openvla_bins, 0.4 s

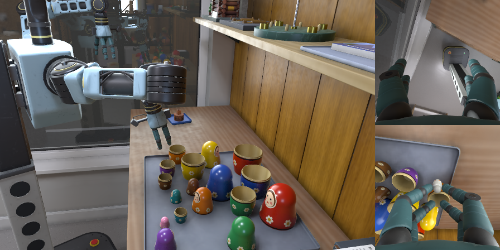R -89 64 1045, 22 86 46, -25 -41 88, 15, tips 19 -16 131, 19 15 131, -19 12 130, -19 -12 130. L -396 -340 1332, -2 91 41, 58 35 -74, 112, tips 19 66 131, 19 -66 131, -19 -66 131, -19 66 131. Base. Camera 588, 2 -91 -41

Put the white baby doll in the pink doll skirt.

194 97 128 130 83 107 1 128 128 128 128 128 128 128 128 128 128 128 128 128 128 128 128 128 128 255 128 128 128 128 128 128 128 128 128 128 128 128 128 128 128
